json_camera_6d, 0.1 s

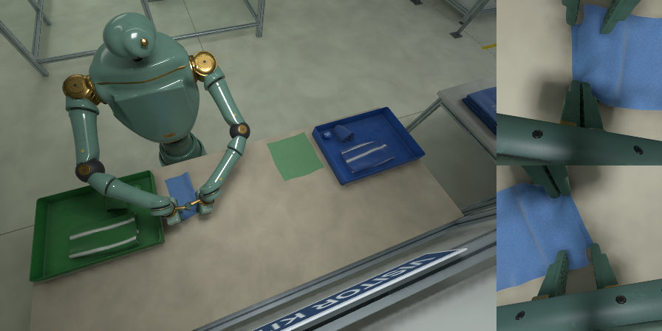R -319 239 1064, 11 39 91, 33 85 -41, 30. L -241 214 1090, -40 53 75, -33 -85 42, 2. Base. Camera 1094, 4 -46 -89
{"right": {"position": [-0.319, 0.239, 1.064], "rotation": [0.936, -0.349, 0.038, 0.334, 0.850, -0.408], "gripper": 0.030}, "left": {"position": [-0.241, 0.214, 1.090], "rotation": [-0.854, 0.081, -0.514, -0.331, -0.847, 0.417], "gripper": 0.002}, "base": [0.000, 0.000, 0.000]}

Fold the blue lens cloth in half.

{"right": {"position": [-0.317, 0.238, 1.059], "rotation": [0.942, -0.318, 0.108, 0.334, 0.849, -0.409], "gripper": 0.030}, "left": {"position": [-0.239, 0.218, 1.089], "rotation": [-0.826, 0.047, -0.561, -0.332, -0.846, 0.418], "gripper": 0.003}, "base": [0.000, 0.000, 0.000]}
